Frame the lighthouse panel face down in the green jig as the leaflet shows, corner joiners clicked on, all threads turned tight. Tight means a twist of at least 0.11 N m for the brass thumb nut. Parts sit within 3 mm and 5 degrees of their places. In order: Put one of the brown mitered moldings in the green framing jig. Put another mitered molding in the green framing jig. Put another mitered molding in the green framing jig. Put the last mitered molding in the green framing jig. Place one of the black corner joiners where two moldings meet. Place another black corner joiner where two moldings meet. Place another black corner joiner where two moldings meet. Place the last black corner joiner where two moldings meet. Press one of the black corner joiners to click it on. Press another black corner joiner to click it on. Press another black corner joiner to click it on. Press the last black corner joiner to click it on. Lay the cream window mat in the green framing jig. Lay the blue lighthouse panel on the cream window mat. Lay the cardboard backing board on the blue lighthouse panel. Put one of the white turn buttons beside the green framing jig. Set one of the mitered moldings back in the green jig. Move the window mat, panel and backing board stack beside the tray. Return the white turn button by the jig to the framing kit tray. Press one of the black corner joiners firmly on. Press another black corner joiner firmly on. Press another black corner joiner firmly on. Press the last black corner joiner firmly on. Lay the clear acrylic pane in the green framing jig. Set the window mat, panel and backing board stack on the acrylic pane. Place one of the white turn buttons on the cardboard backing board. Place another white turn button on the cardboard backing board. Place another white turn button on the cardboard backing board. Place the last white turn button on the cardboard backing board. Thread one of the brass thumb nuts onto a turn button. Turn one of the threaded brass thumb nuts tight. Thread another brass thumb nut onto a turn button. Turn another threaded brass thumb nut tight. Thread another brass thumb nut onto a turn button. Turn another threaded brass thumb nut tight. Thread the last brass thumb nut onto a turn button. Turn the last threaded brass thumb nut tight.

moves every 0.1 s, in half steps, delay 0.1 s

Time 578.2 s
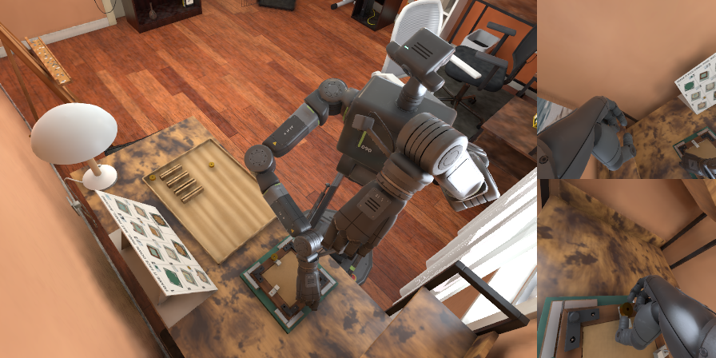C554 R553777328499600501525502403016t517525607i517569608m506543573r490540564l478540558e508709416 L541634312500600500575500566006t517468606i518438608m506457574r490459566l478461559e615636347

R498496499498430499500m500500501r500500502l501500501
R501496498498430499500
R501496498497430500500t500502500i500498500
R503496500499424502500t501505500i501494500
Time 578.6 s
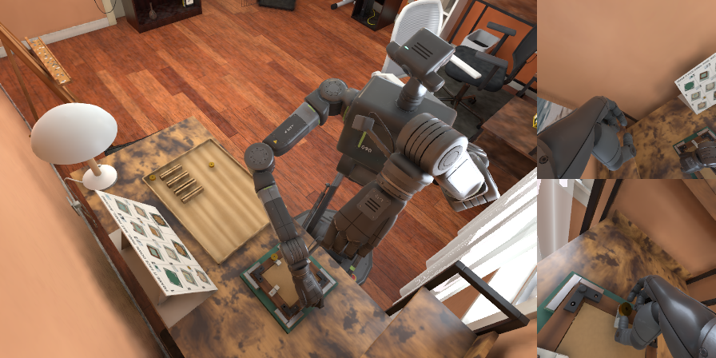C554 R553776328499600501563501422016t517525607i517569608m506543574r490540566l479539559e509708414 L541634312500600500575500566006t517468606i518438608m506457574r490459566l478461559e615636347

R503498500500414500500
R506498500500422500500t500503500i501494500
R506500502498456499500t499498500i500499499
R503502503t499501498i500496497m500500499r500500499
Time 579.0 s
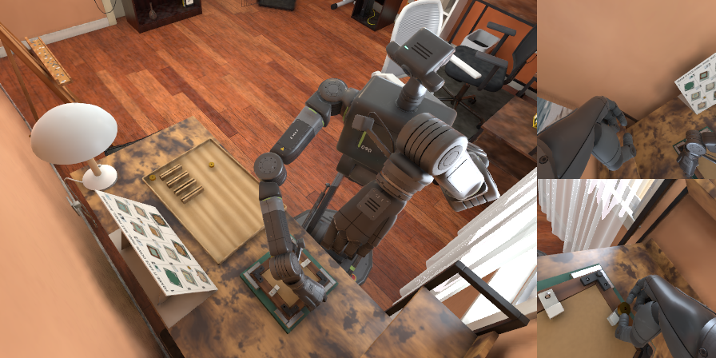C554 R554776327500600500595500470010t518528607i518563609m506543574r490540566l479540559e520710405 L541634312500600500575500566006t517468606i518438608m506457574r490459566l478461559e615636347

R500502503500498500500t499503498i500497498m500500498r500500498l500500498
Rt500504499m500500497r500500497
Ri500496499m500500497r500500497l500500497
Rm500500497r500500497
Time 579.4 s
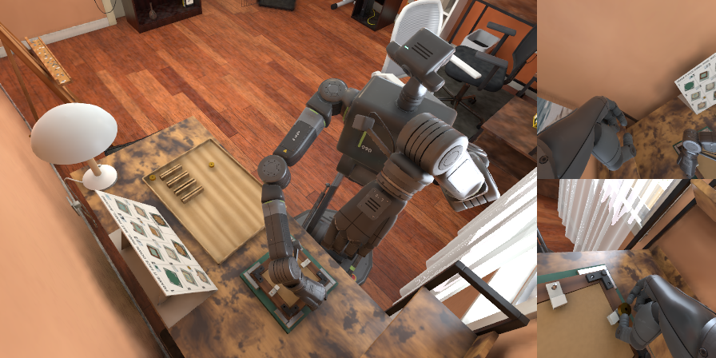C554 R553776328501600500596499472010t517529606i518564608m506543571r490540563l478540557e520711405 L541634312500600500575500566006t517468606i518438608m506457574r490459566l478461559e616636347

R502500501499504502500m500500497r500501498l500501498
R502500501499532502500e470496522
R499502502500568503500
R499502502500584500500i501496499
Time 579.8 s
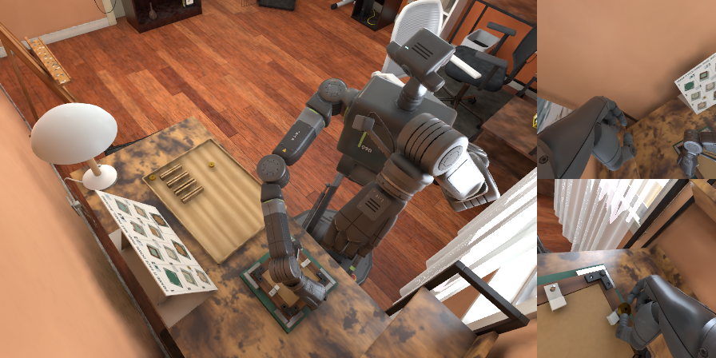C554 R553776327500600500591500460010t518529606i518563608m506543568r490541561l478541555e515709409 L541634312500600500575500566006t517468606i518438608m506457574r490459566l478461559e615636347

R500500503498582499500m500500501
R500500503498576499500
R502502504501572498500e480502523
R503502503501572498500
